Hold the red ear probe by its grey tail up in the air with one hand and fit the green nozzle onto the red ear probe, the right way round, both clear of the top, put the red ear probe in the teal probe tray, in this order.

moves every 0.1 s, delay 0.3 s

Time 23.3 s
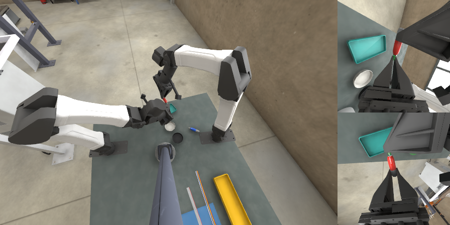C561 R496630349463593497425468442014 L507632339565559547552420529004

L503499498500502499500
hold
R496498504 L503499499
hold
R496499502
R498500499500500501500 L502499499500500499500
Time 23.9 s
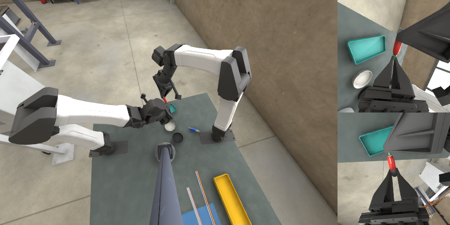C561 R496630350462593498425468441014 L507632339566559546552420529004

R500501497499500500500 L500498500500499499512
R501501497 L500498501
hold
hold
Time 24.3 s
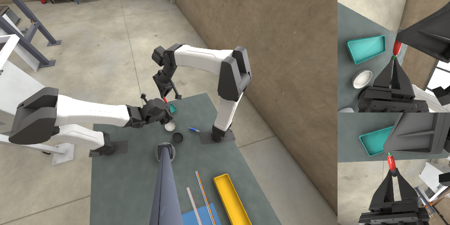C561 R496630349462593497426468441014 L507632339565559547552420529015

hold
R499499500
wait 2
R496499503500497500500 L497495492501500500514
R494500506501493499500 L491492484500499500500
R497501502503483497500 L474492483497495500500
R502503494506473495500 L457493485494490500500
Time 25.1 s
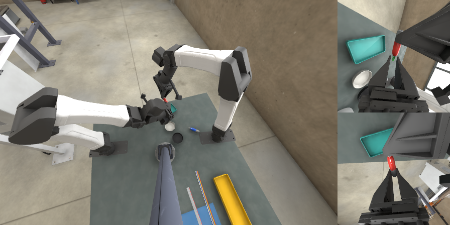C561 R497630349463593497426468441014 L507631339565559547552420529016

R505504490507466494500 L447495486492488500500
R505505489507465494500 L443496486491487500500
R505505488508464494500 L440496485491487500500
R505505487508464493500 L438496485491486500500
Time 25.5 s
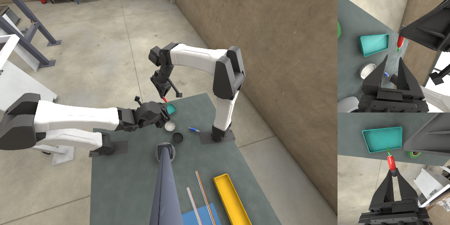C561 R496631349468595493442475422014 L496628333562561550549421537030

R505506487508464493500 L439498487491487500500
R505506487508464493500 L440500488491487500500
R505506488507464494500 L446501489492488500500
R505505488507464494500 L453501490494489500500
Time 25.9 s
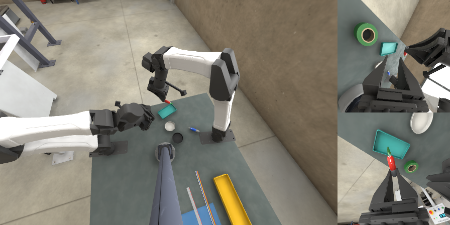C561 R498633344482598491488488401014 L471626327553567552540427555030

R505505489508464494500 L465500492495492500500
R505507490508466494500 L476499495496495500500
R505513491506472495500 L487498497498497499500
R504520492504481496500
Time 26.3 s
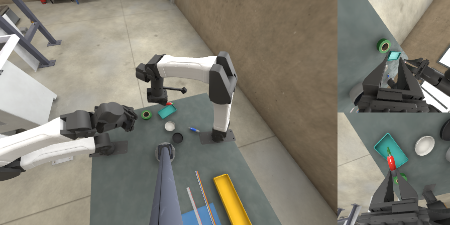C561 R500635339494600495534497406014 L453626324545572552532432566030

R502522495502489498500 L498500499
R501520499
R500513500
hold
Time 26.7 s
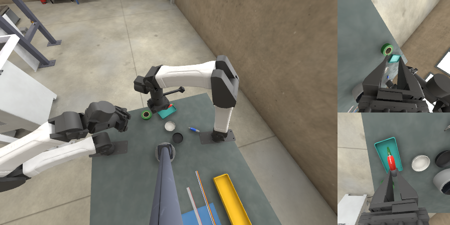C561 R501640336500600499557499418014 L450626323545572552530433567030

hold
hold
R495505501
R491509501501499500500
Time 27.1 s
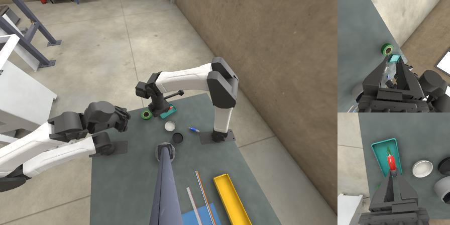C561 R501645336500600499560500420014 L450626323545572552530433567030

R490513502
R492515501
R495514501
R498511501
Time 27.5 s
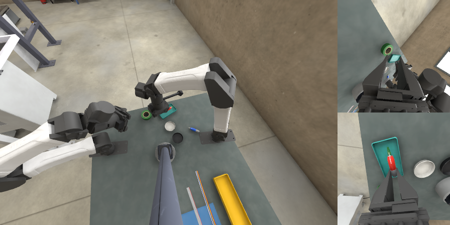C561 R499647336500600500560500420014 L450626323545572552530433567030

R500508501
R500507500
hold
hold
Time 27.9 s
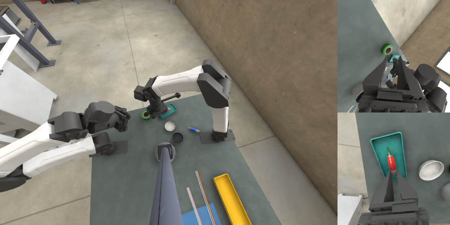C561 R497651336500600500560500420014 L450626323545572552530433567030

R500502501500500500512
hold
R500502500
hold
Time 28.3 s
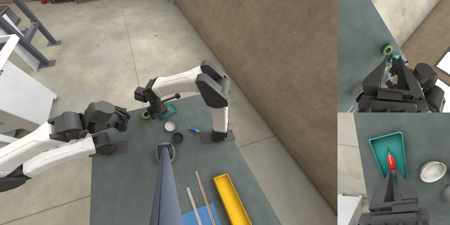C561 R497652336500600500560500420014 L450626323545572552530433567030

R500499500
R500490501
R501479502
R500467501
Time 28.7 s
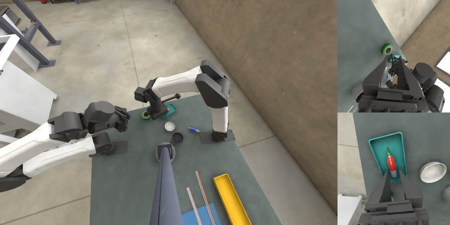C561 R498653336500600500560500420026 L450626323545572552530433567030

R499461500
R499465499
R501475500
R501486500
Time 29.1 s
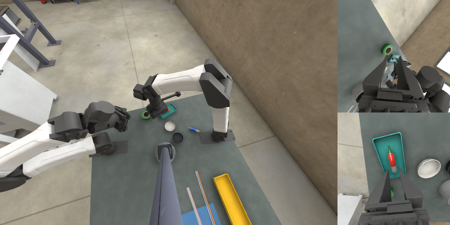C561 R497644337500600500560500420026 L450626323545572552530433567030

hold
hold
hold
hold
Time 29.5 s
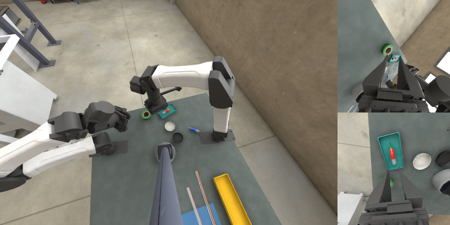C561 R497636336500600500560500420026 L450626323545572552530433567030

hold
hold
hold
hold
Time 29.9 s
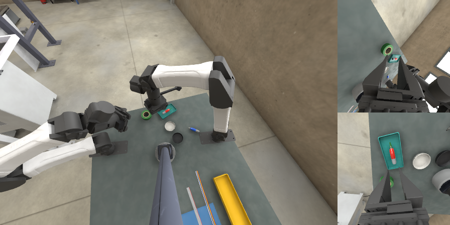C561 R497636337500600500560500420026 L450626323545572552530433567030

hold
hold
hold
hold
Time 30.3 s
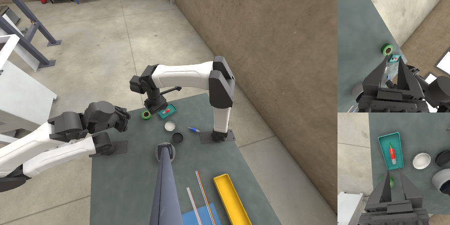C561 R497636337500600500560500420026 L450626323545572552530433567030

done
